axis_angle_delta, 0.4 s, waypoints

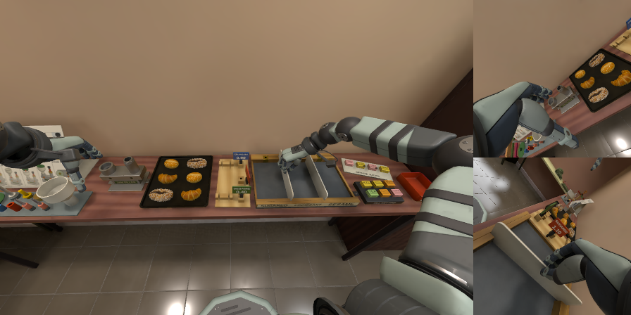R 509 -303 74, 3 5 -100, 25 97 5, 0, tips 13 32 105, 20 44 106, 5 45 106, -8 37 46. L 458 250 280, 0 1 -100, -100 0 0, 81, tips 13 10 103, 18 -89 104, 3 -90 105, -11 -90 102. Base. Camera 133 -19 582, 68 -16 -71, -23 -97 0

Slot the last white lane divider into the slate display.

right position: 0.0 0.1 -0.2; rotation: 0.27 0.96 -0.02 0.3; gripper: 0.0; thumb: 0.2 0.8 -0.2; index: -0.1 -0.5 -0.2; middle: 0.0 -0.4 -0.2; ring: 0.0 0.0 0.0
